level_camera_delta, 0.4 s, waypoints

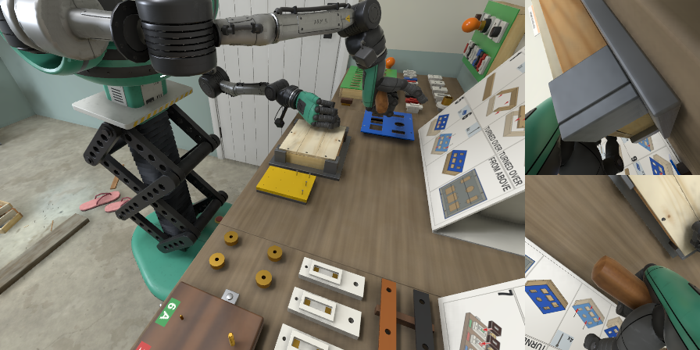R 318 235 524, 92 36 -16, -32 92 23, 12, tips 26 14 124, 21 42 64, 5 40 64, -10 36 61, -20 35 60. L 217 321 645, 98 15 -12, 12 0 99, 0, tips 17 -39 106, 19 -51 107, 7 -43 69, -10 -41 62, -21 -40 56. Base. Camera 1185, -1 62 78, 100 2 0

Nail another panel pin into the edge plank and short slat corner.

R490501494501500501499t500501500i500501499m500501500r499501494l503502495 L491476501500500500501t501501500i500497500m499500502r500500502l500500501 B500500500
